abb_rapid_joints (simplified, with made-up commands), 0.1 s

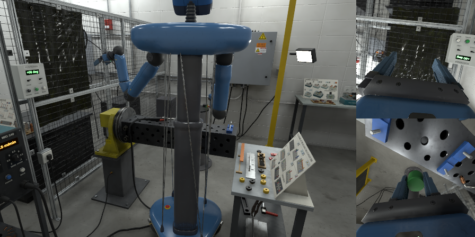R joints 0 -2 130 0 -113 -25, 433 -217 316, 25 0 -97, -40 91 -10, 40. L joints 60 35 135 1 -105 0, 346 676 670, 46 78 -42, -86 50 0, 94. Torso joints 769. Base. Camera -1322 13 791, 95 4 -31, 4 -100 1
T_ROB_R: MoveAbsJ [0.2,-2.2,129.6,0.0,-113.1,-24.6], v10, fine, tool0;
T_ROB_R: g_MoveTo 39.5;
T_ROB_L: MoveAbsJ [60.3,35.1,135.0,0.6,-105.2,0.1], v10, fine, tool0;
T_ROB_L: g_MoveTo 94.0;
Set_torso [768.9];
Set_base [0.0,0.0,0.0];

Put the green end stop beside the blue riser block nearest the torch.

T_ROB_R: MoveAbsJ [-8.6,0.8,126.6,0.5,-113.0,-27.9], v400, fine, tool0;
T_ROB_R: g_MoveTo 29.6;
T_ROB_L: MoveAbsJ [60.4,35.1,135.0,0.7,-105.1,0.1], v10, fine, tool0;
Set_base [-0.1,0.0,0.0];
